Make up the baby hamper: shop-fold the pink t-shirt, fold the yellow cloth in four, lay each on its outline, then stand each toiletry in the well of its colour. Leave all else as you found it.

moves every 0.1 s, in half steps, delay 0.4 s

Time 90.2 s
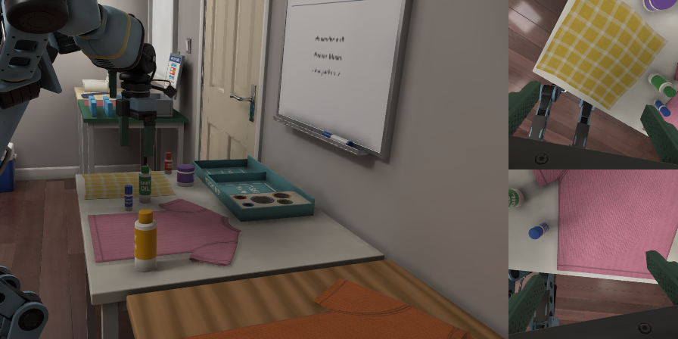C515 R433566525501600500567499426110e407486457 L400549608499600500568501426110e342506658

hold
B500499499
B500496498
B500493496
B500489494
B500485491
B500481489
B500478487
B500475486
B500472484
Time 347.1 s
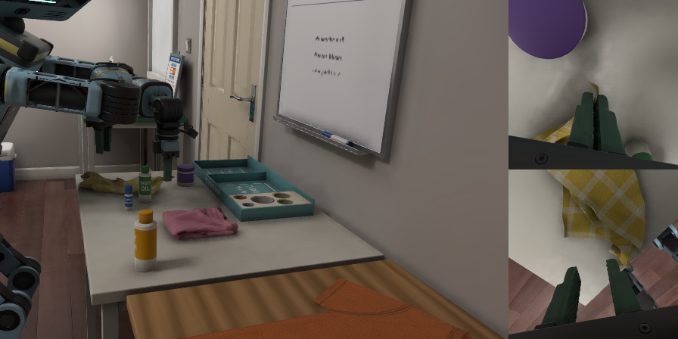C515 R388589603500600499475499403030e419539534 L438608597500600499538499407003e385537652

R520534510500516500500
R518530511500516500500
R516526509498518501500
R511518507498516501500
R506512504500514500500
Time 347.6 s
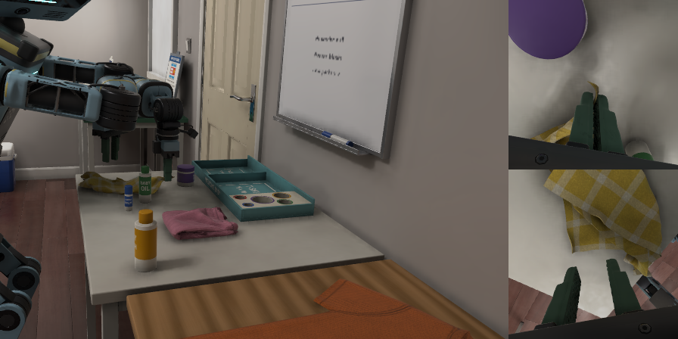C515 R393597606499600499459499409030e419543534 L438607597500600499538499407003e385537652

R503506503500510500500
hold
hold
hold
R500504500
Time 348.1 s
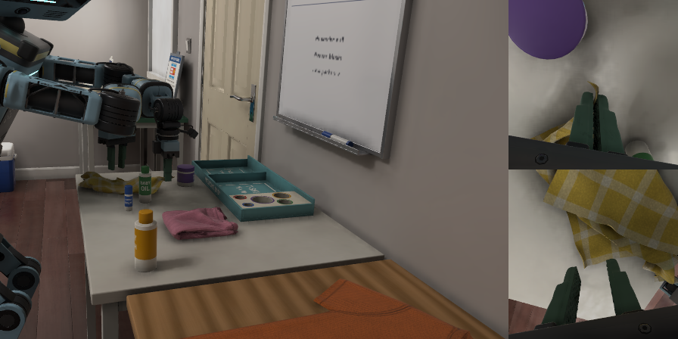C515 R397603608498600498446498416030e418547535 L438608597500600499538499407003e385537652

R500512500
R500520500
R502526499
R502530499
R503528501
R501522502
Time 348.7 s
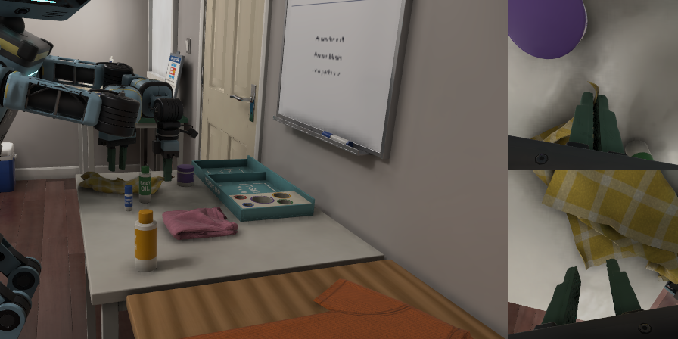C515 R397605608498600498444498417030e418547535 L438608597500600499538499407003e385537652

R500516500
R500508500499498498500
hold
R500500500500500500500
hold
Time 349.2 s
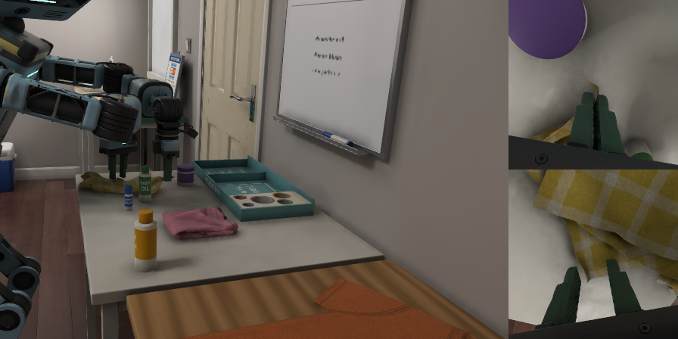C515 R397611608498600498445497417030e417551535 L438608597500600499538499407003e385537652

hold
R500502500
R500504500
R500506500
R500506500
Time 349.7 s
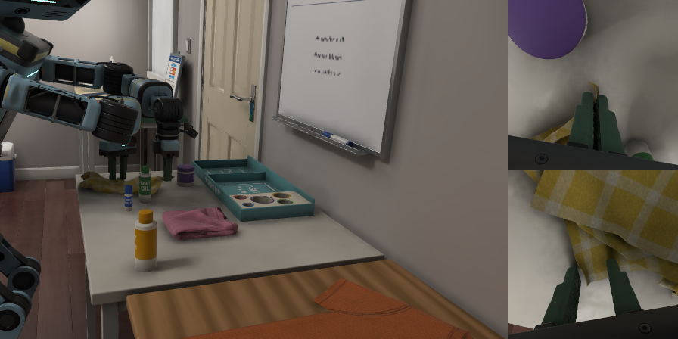C515 R397613608499600498445498417030e416552535 L438608597500600499538499407003e385537652

R500506500
R500506500
R500506500
R500506500
R500506500
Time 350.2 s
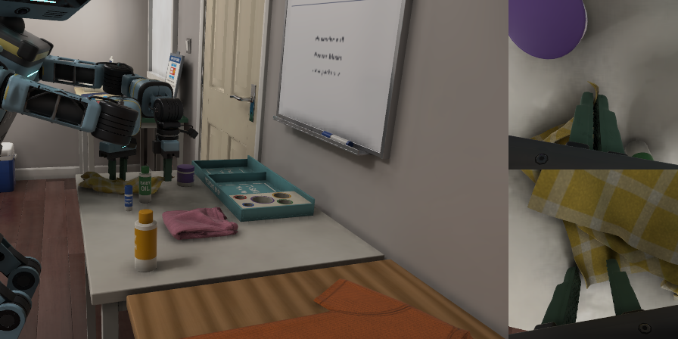C515 R397614608499600498445497417030e416552535 L438608597500600499538499407003e385537652

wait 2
R500506500500500500496
R499506498
R499506496502500499495
R496506495
R496506495500500500496
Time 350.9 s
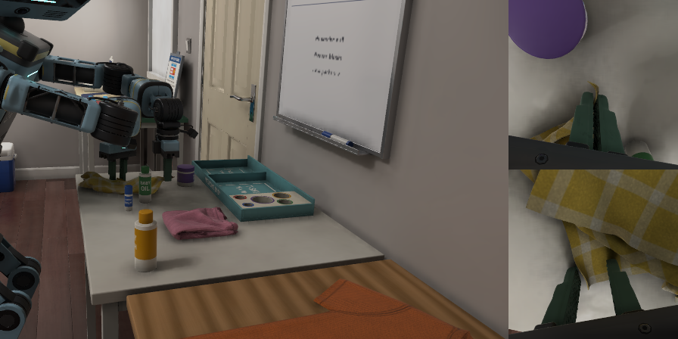C515 R397614608499600498445497417029e416553535 L438608597500600499538499407003e385537652

R496504495
R496506495500500500495
R495506493
R495506493500500500496
R495506493
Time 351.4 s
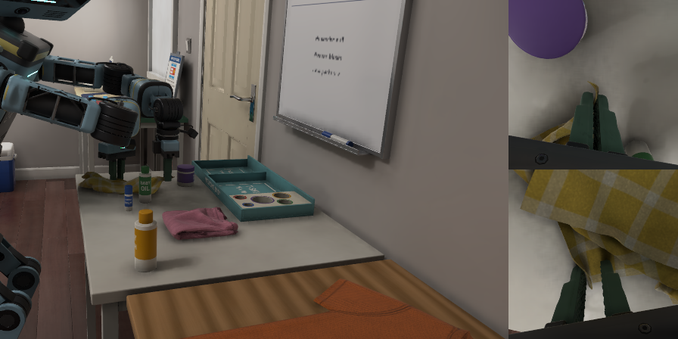C515 R397614607499600498445498416018e416553534 L438608597500600499538499407003e385537652

R495506493498500501495
R495506493498500501495
R496506495
hold
R499504496
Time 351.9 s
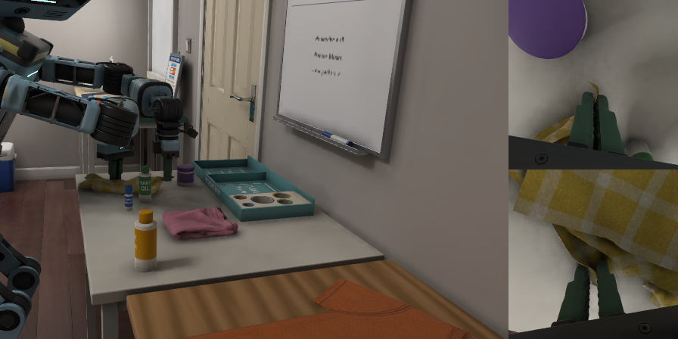C515 R396614606499600498445498416004e416553533 L438608597500600499538499407003e385537652

hold
R499506498
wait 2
R499502496500492500500 L500496500
R498496494502484499500 L499490503
R497486492502482499500 L496480506
R495474491502480499500 L494472508
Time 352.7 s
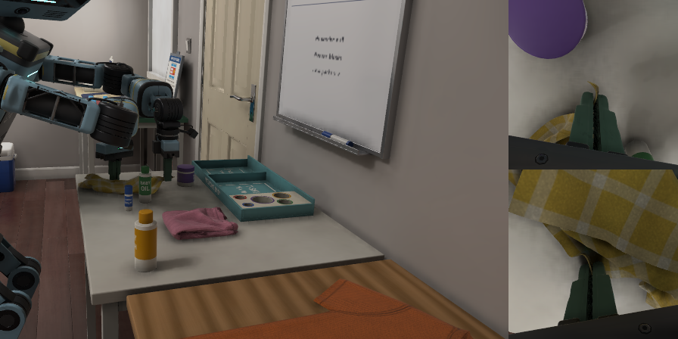C515 R395614606499600498445498416002e417553533 L438607597500600499538499407003e385537652

R494466489502480499500 L493466509
R496462489500480500500 L493462509501498502500
R495460487500480500500 L493458509
R493460486502480499500 L493458511
R493460486502482499500 L493458511
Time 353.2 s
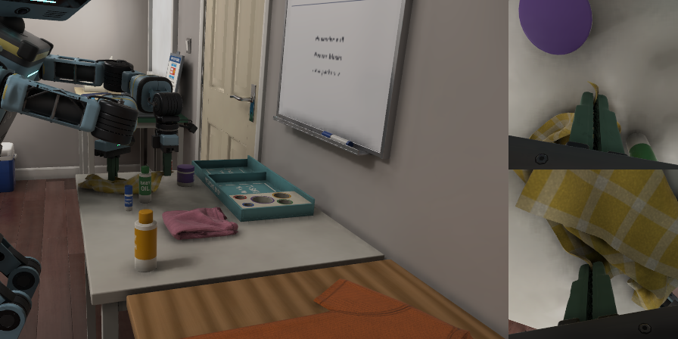C515 R395610604500600499458499409002e417551531 L437603598501600499538499407003e384535654

R495462487500482500500 L493460509
R497462486503482501500 L494462508
R495464487503482501500e507474485 L496464508
R495462487504482501500 L496464508
R495462485504482501500 L496462508
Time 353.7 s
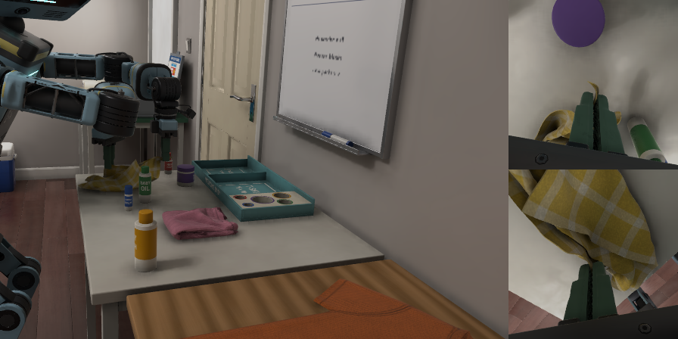C515 R393601601500600500473500404002e419546528 L435593600500600500539500408003e384529658

R496462482503482501500 L498462507
R496462482503482501500 L498462507
R496460482504482501500 L496462508
R496460482504482501500 L496464508
R494460483504482501500 L498462505
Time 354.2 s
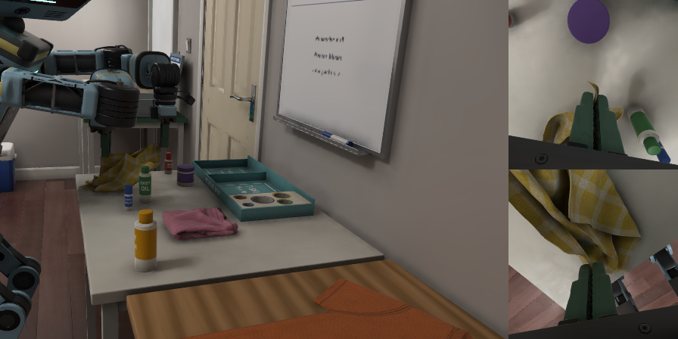C515 R392590597499600503492503400002e421540524 L434582603500600499539500408003e383523661

R495460485504482501500 L498464505
R497462486503482501500 L498464505
R497464486503482501500 L498464505
R494464489504482501500 L498466505502500499500
R495466491504484501500 L499468503
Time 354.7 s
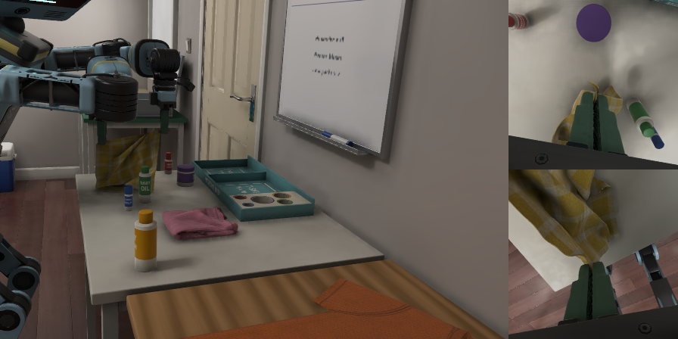C515 R390579592498600507509507401002e422535519 L433571604500600499539500408003e382518662

R495466493504488501500 L498468501500500500500
R495466493505492502500 L498468501497500499500
R495464493505494502500e500478487 L501466502496500499500
R495464493504494501500 L501464502
R494464496507494502500 L500464500497500499500e494476500
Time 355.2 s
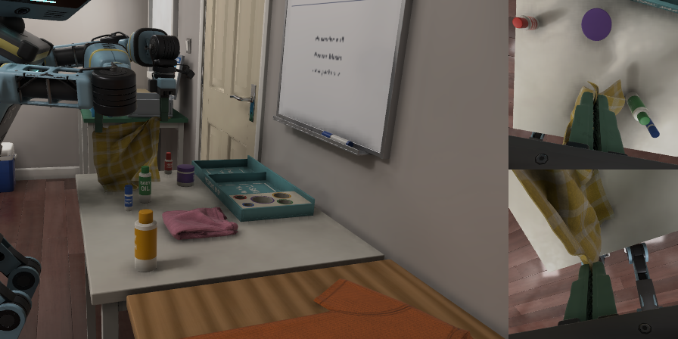C515 R389569589496599510524511403002e422530515 L433562605500600500539500408003e381513663

R494464496507496502500 L499464498
R496464495505496502500 L500466500497500499500
R496466495505494502500 L500470500496500499500
R497468497505494502500 L501470502495500498500
R495472498504494501500 L500474500
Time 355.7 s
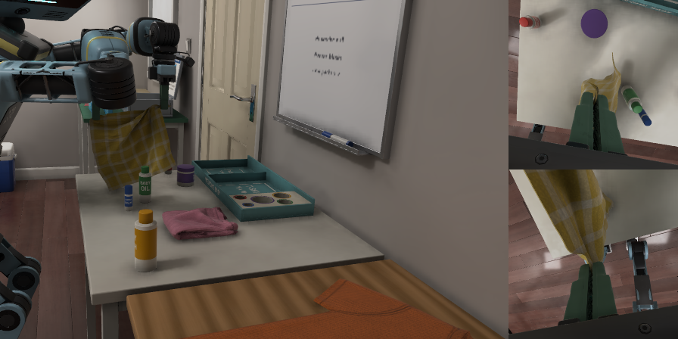C515 R388559587494599515529517406002e422526512 L433553606501600497539497408003e380509663

R497476497506496500500 L500478500497500499500
R497480499507496502500 L499482498497500499500
R497486499505494502500 L500486500497500499500
R498492501505494502500 L500492500497500499500
L500496500497500499500
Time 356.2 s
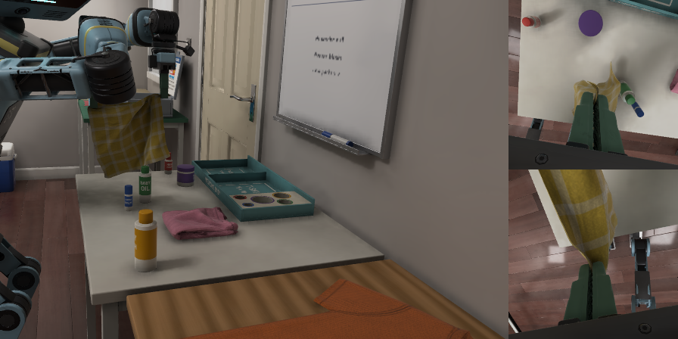C515 R386551586492598520534521408002e422522510 L433545606502600494539494408003e378505663

hold
hold
hold
hold
hold
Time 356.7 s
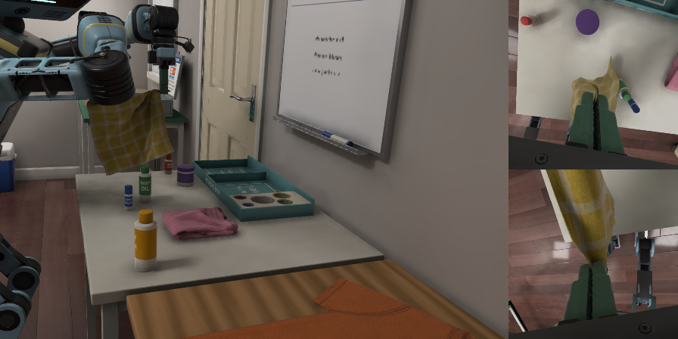C515 R386548586490597524537526411002e422522507 L433542605503600492538491408003e378504664

hold
hold
hold
hold
hold
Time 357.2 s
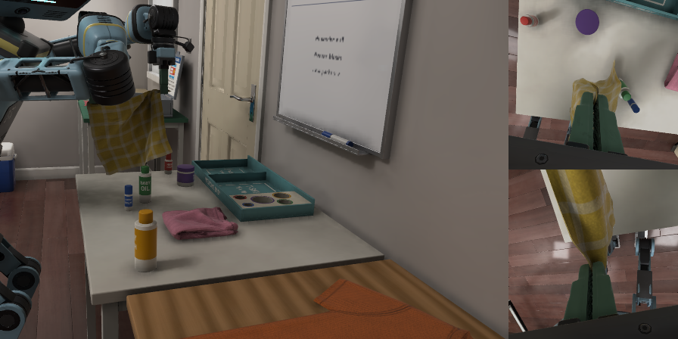C515 R386548586490597524536526411002e422522507 L433542605503600492538491408003e378504664

hold
hold
hold
hold
hold
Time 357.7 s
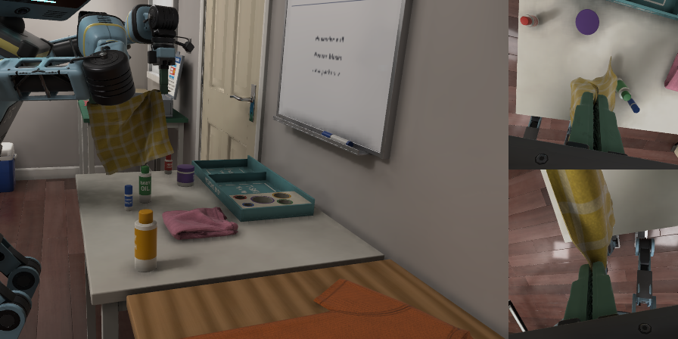C515 R386548586490597524536526411002e422522508 L433542605503600492538491408003e378504664

hold
hold
hold
hold
hold
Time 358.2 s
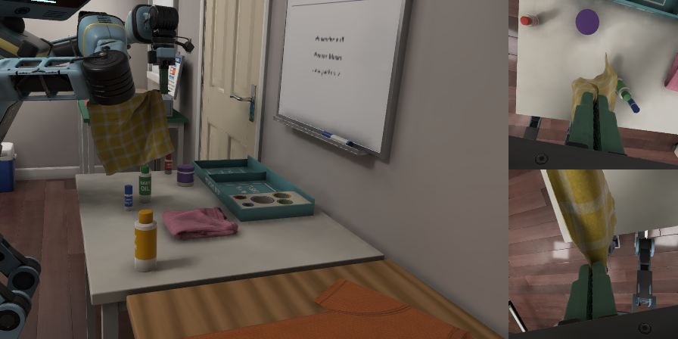C515 R386548586490597524537526411002e422522508 L433542605503600492538491408003e378504664

hold
hold
hold
hold
hold
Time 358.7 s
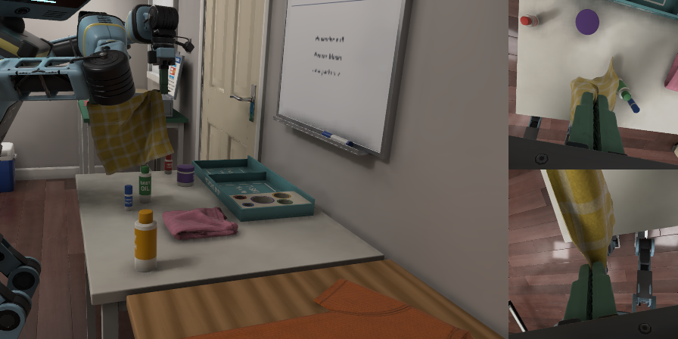C515 R386548586490597524536526411002e422522508 L433542605503600492538491408003e378504664

hold
hold
hold
R501500497 L502500499
R502500493 L502500495503500501500
R502500489499500498500 L504500488
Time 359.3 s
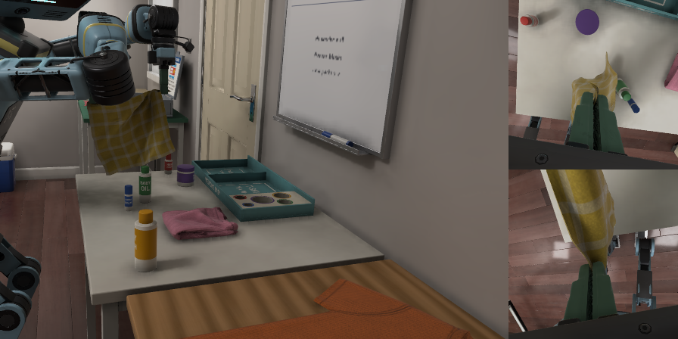C515 R386548586490597524536526411002e422522508 L433542605503600492538491408003e378504664

R505500483 L505500483503500501500
R507500478497500499500 L506500481
R509500476 L509502476502500499500
R510500473 L510502473503500501500
R510500469 L509500471503502501500
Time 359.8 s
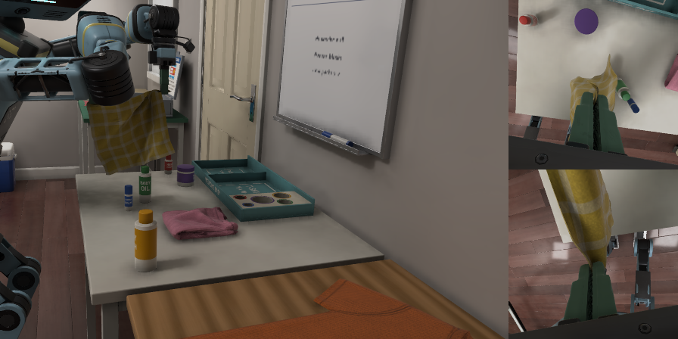C515 R387548585491597523537525410002e422522506 L433542604502600493538493408003e378504662

R510500467497500499500 L511500471
R508500470 L510502469502500499500
R509500471 L508502470503500501500
R510500469 L509502471503500501500
R508500470497500499500 L509502471503500501500
